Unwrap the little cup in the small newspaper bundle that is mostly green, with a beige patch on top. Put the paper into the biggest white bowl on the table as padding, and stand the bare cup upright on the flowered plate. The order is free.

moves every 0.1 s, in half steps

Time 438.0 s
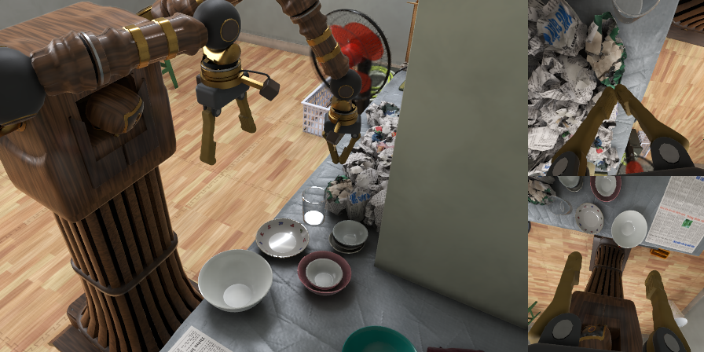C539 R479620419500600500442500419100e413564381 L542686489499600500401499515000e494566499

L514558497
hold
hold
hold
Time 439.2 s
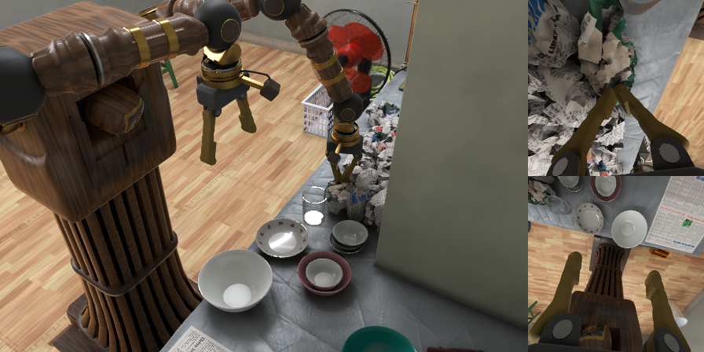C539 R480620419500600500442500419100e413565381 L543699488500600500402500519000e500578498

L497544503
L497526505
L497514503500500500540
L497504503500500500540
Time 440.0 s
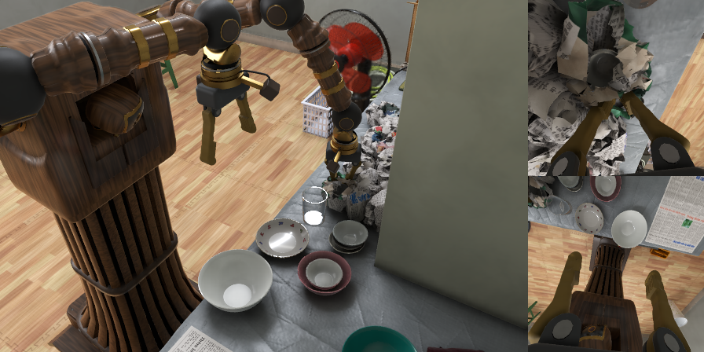C539 R480620419500600500442500419100e413564381 L543704489500600500402500519012e502583498

L497498503500500500540
L497498503500500500540
L499498502500500500531
hold
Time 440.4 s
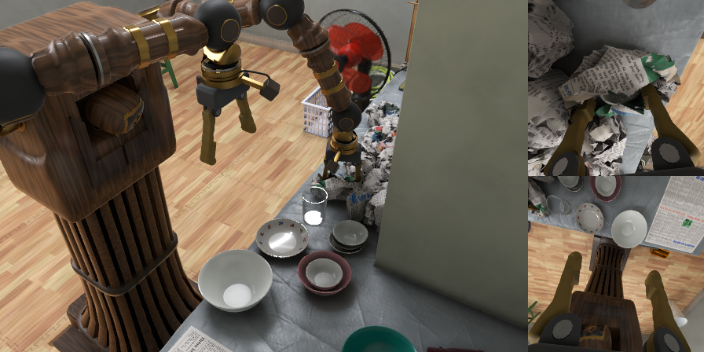C539 R480620419500600500442500419100e413564381 L543704489500600500402500519072e502583498

hold
hold
L497498503500500500490
L497498503500500500490
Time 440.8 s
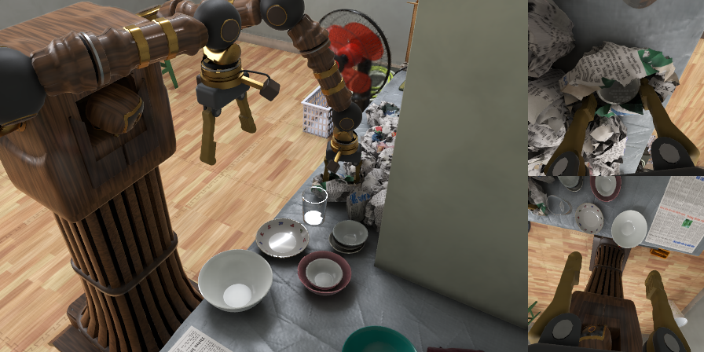C539 R480620419500600500442500419100e413564381 L543704489500600500402500519062e502583498

L497498503500500500490
L497498503500500500490
hold
hold
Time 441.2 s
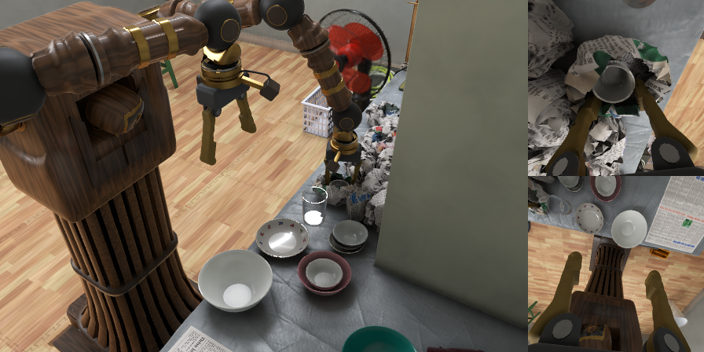C539 R480620419500600500442500419100e413564381 L543704489500600500402500519052e502583498

hold
hold
hold
hold
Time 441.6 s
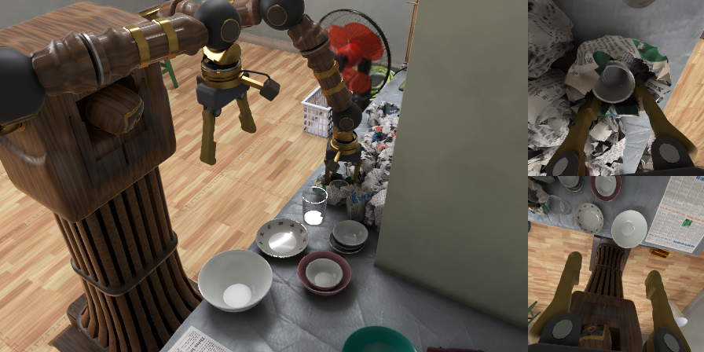C539 R480620419500600500442500419100e413564381 L543704489500600500402500519052e502583498

hold
hold
hold
hold
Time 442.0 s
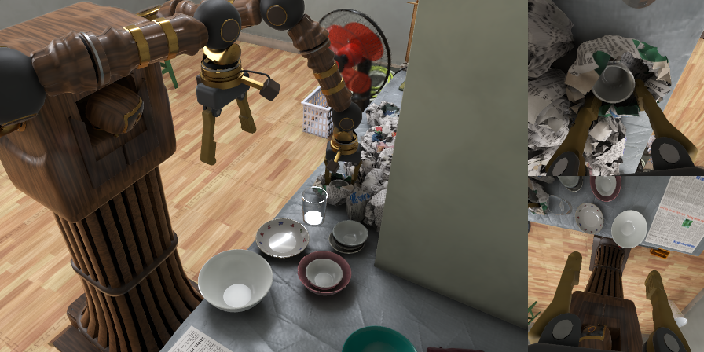C539 R480620419500600500442500419100e413564381 L543704489500600500402500519052e502583498

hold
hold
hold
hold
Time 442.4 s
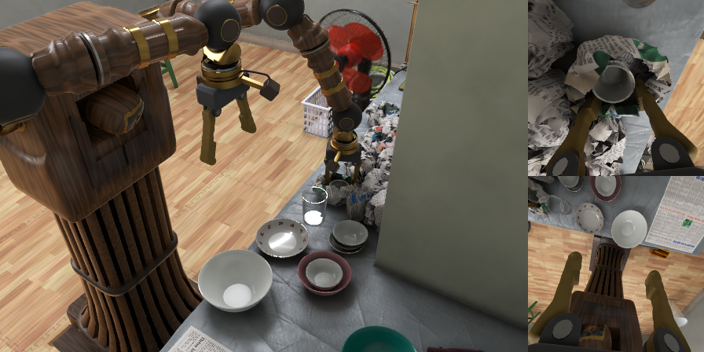C539 R480620419500600500442500419100e413564381 L543704489500600500402500519052e502583498

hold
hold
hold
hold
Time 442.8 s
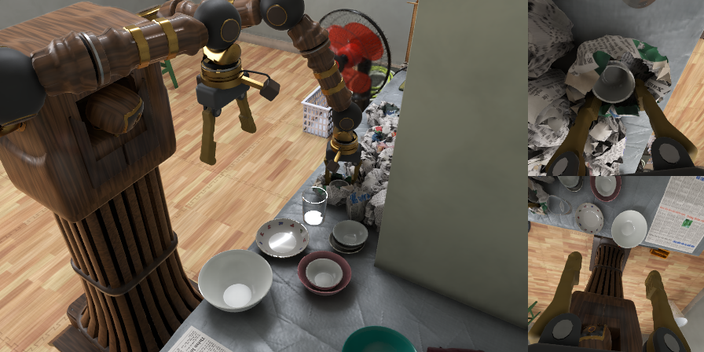C539 R480620419500600500442500419100e413564381 L543704489500600500402500519052e502583498

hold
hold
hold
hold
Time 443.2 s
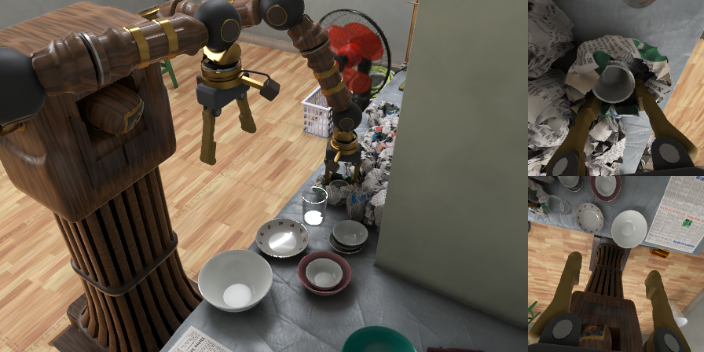C539 R480620419500600500442500419100e413564381 L543704489500600500402500519052e502583498

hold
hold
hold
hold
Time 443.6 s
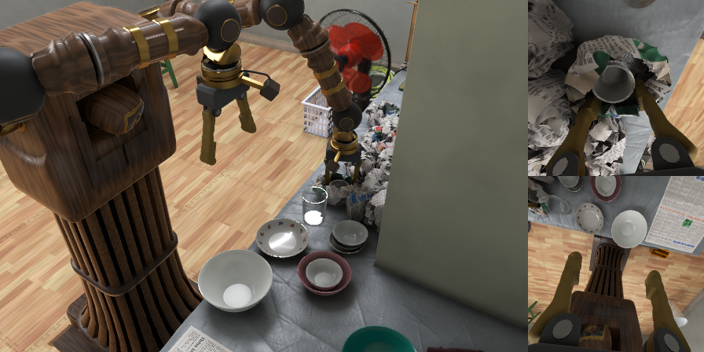C539 R480620419500600500442500419100e413564381 L543704489500600500402500519052e502583498

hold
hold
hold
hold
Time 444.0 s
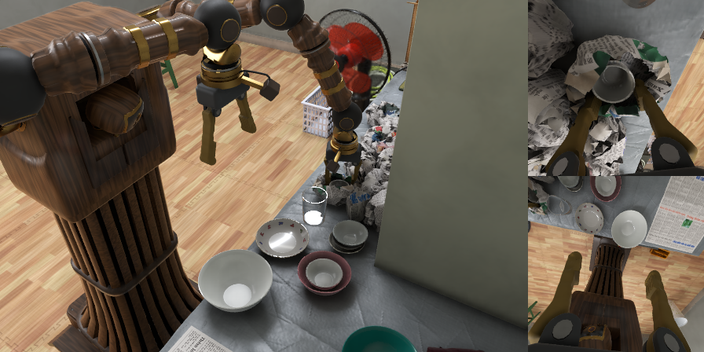C539 R480620419500600500442500419100e413564381 L543704489500600500402500519052e502583498

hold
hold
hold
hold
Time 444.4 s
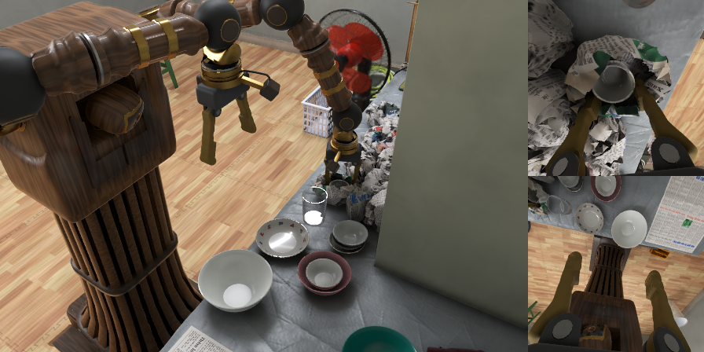C539 R480620419500600500442500419100e413564381 L543704489500600500402500519052e502583498

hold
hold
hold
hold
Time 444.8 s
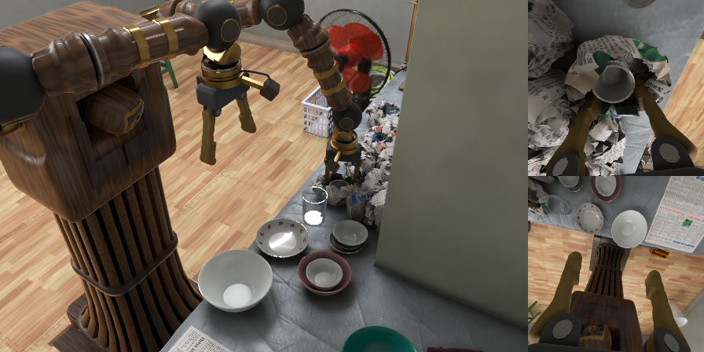C539 R480620419500600500442500419100e413564381 L543704489500600500402500519052e502583498

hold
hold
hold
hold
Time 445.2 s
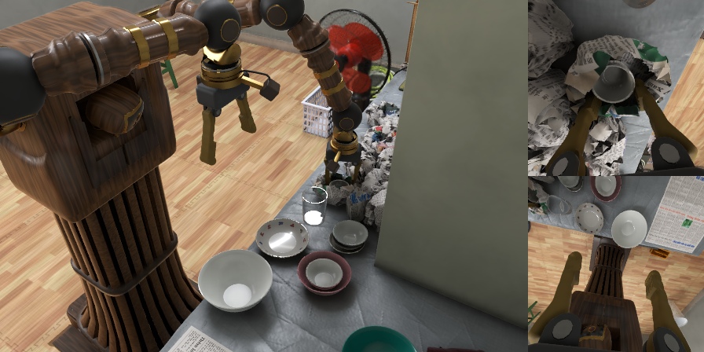C539 R480620419500600500442500419100e413564381 L543704489500600500402500519052e502583498

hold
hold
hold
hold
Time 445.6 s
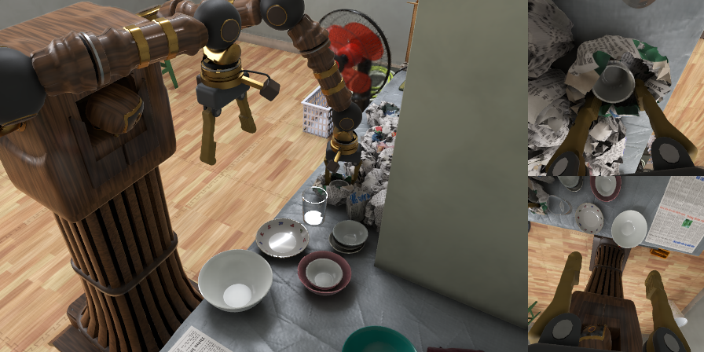C539 R480620419500600500442500419100e413564381 L543704489500600500402500519052e502583498

L498492500500496498490e500524482
L498472499500484498490e495508477
L497452497500468498490e488490474
L497442495500458500490e485484471
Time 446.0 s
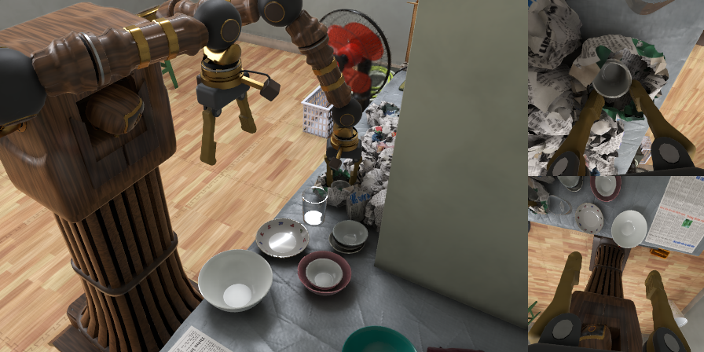C539 R480620419500600500442500419100e413565381 L543700488500600500400500510039e500581497

L494446493500452500490e484488467
L494458491500450502496e486500464
L494468491500448500500e488508464
L493476489500448500500e489514463
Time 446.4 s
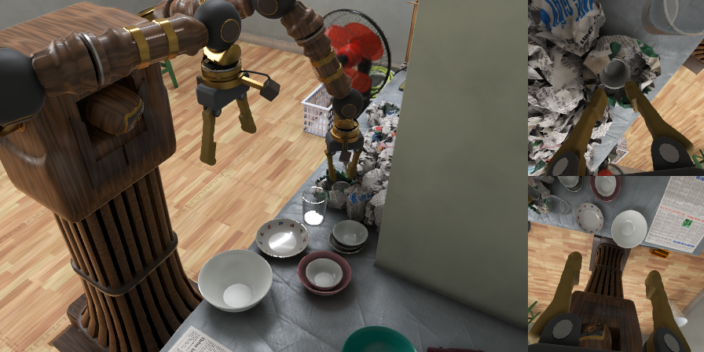C539 R480620419500600500442500419100e413565381 L543694486500600500402500482029e497575494

L493478489500448500500e489516461
L493480487500448500500e491520461
L493482489500452500500e491522463
L494488491500466500500e495524470
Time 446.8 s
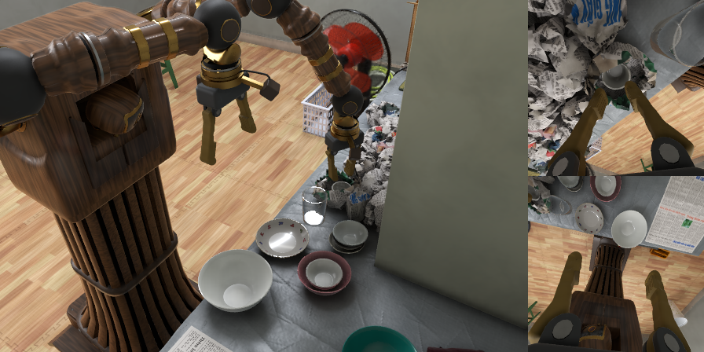C539 R480620419500600500442500419100e413565381 L542691484500600500410500456029e495574490

Le501528479
L498496500
hold
hold
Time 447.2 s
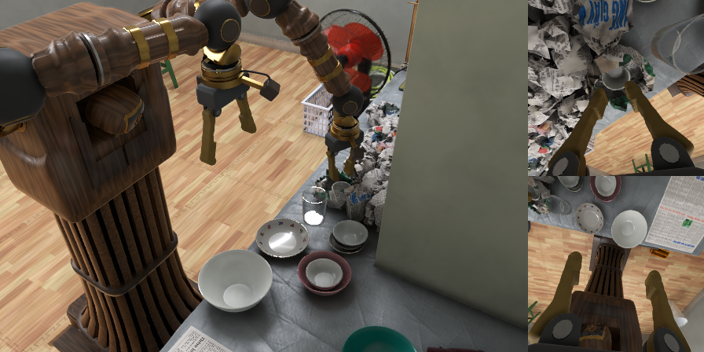C539 R480620419500600500442500419100e413565381 L542691484500600500412500452029e494573488

hold
hold
L497498503
L495496505
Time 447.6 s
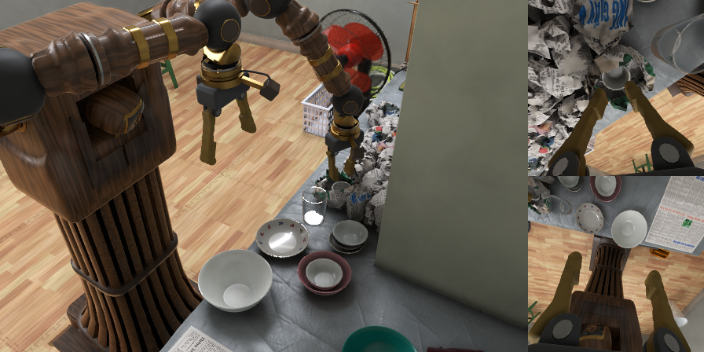C539 R480620419500600500442500419100e413565381 L542690484500600500412500452029e494573488

hold
hold
hold
L499498502498498500489
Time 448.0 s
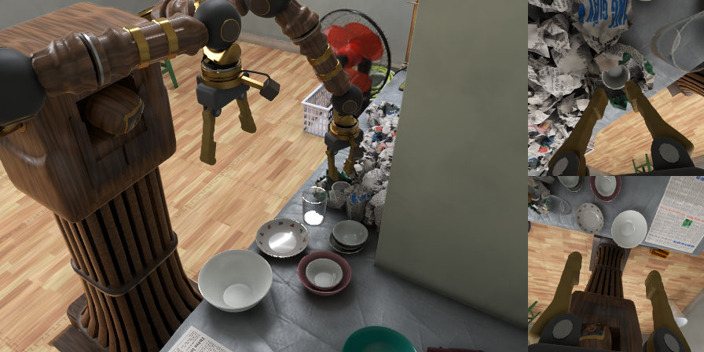C539 R480620419500600500442500419100e413565381 L542690484500600500412500452029e494573489

L499502504498486500500
L503508505499470502500
L504512507499460502500
L506514507499454504500
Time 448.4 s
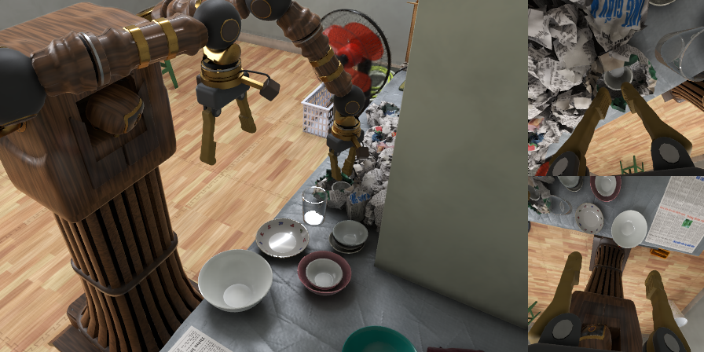C539 R480620419500600500442500419100e413565381 L543692485499600499421499439018e494575489

L506514509499452504500
L506512509499452502500
L504512509499452502500
L504514507499454502500
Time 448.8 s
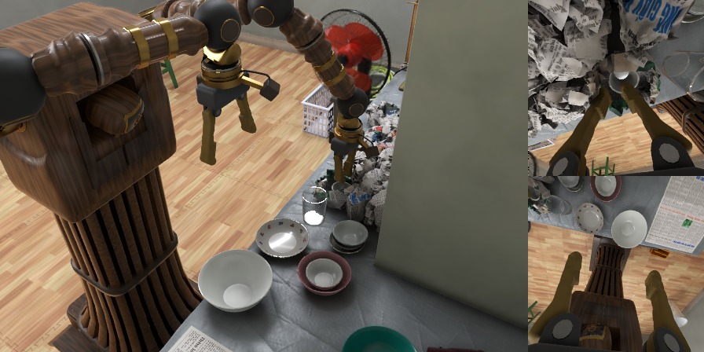C539 R480620419500600500442500419100e413565381 L544694486497600498439497421018e496578488

L503522505499464502500e510560481
L501532506500474502500
L499540504
L497544503
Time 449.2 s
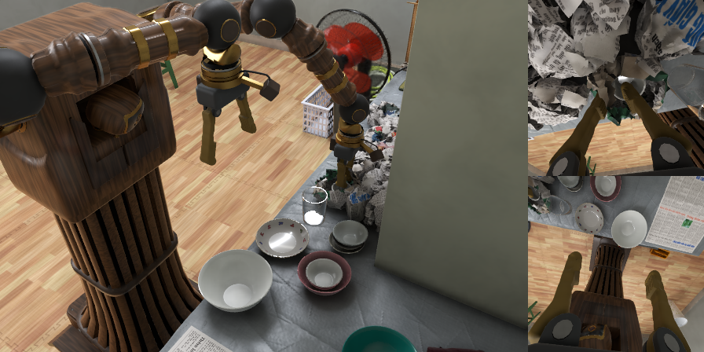C539 R480620419500600500442500419100e413565381 L545699486496600498451496413018e497583487

L496538501
L496528501
hold
hold
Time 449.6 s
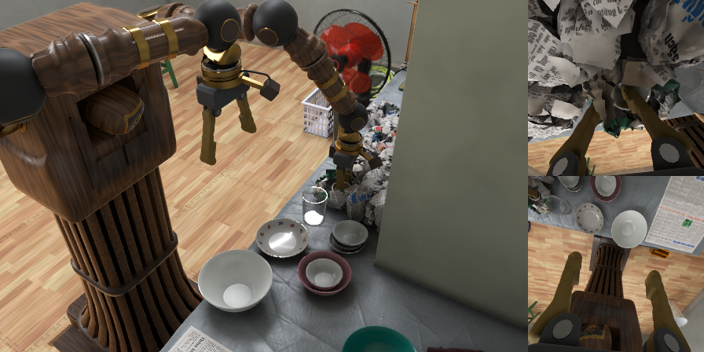C539 R480620419500600500442500419100e413565381 L545704486496600498451496413018e498587486

hold
L497498503500500500482
hold
hold
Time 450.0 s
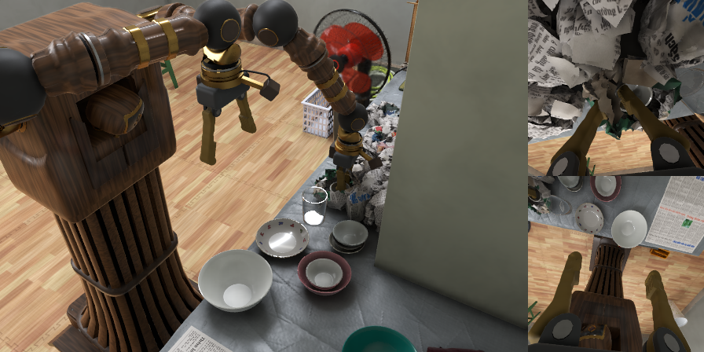C539 R480620419500600500442500419100e413565381 L545704486496600498451496413005e498588486

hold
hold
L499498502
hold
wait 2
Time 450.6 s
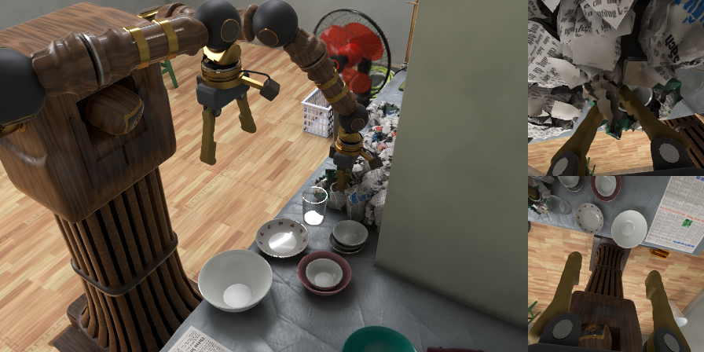C539 R480620419500600500442500419100e413565381 L545704486496600498451496413005e498588486

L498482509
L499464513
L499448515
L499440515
